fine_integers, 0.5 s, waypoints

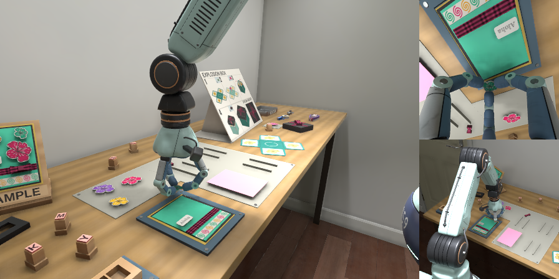R 514 68 25, 0 0 -100, 90 43 0, 21, tips 0 -19 132, 16 9 132, -16 9 132. Base. Camera 247 502 308, 38 -87 -31, -91 -41 2
51446,6759,2543,-16716,-26554,24,2080,0,-1880,13210,1597,904,13202,-1562,902,13229,0,0,0

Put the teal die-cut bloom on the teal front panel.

50283,7167,2168,-21021,-23254,42,1807,0,-1872,13165,1433,829,13114,-1455,836,13142,-9,3,0
